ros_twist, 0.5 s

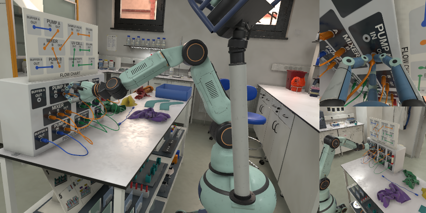R 667 153 234, 97 -2 -23, 14 -78 61, 6, tips 0 -11 145, 8 6 145, -11 6 146. Base. Camera 10 928 455, 27 -93 -25, -95 -29 8

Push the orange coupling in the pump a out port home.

twist: {linear: {x: 0.002, y: 0.001, z: 0.001}, angular: {x: 0.00, y: 0.00, z: 0.00}}
gripper: {position: 0.045}
thumb: {thumb_x: 0.000, thumb_y: 0.000, thumb_z: 0.000}
index: {index_x: 0.000, index_y: 0.000, index_z: 0.000}
middle: {middle_x: 0.000, middle_y: 0.000, middle_z: 0.002}
cmd_vel: {linear: {x: 0.000, y: 0.000}, angular: {z: 0.000}}
